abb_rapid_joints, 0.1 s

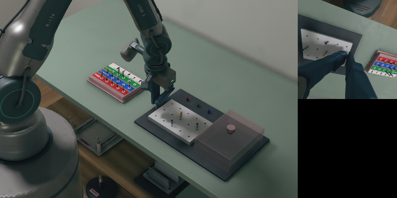R joints 20 30 127 19 18 -33, 460 -127 84, 13 6 -99, 7 99 7, 4. Torso joints 202. Camera -487 -834 1081, 60 47 -64, 62 -78 1
MoveAbsJ [19.6,29.9,127.1,19.0,17.8,-32.9], vmax, fine, tool0;
g_MoveTo 4.0;
Set_torso [202.4];

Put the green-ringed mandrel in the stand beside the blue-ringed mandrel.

MoveAbsJ [16.3,28.2,126.1,15.7,20.1,-26.4], vmax, fine, tool0;
g_MoveTo 0.0;
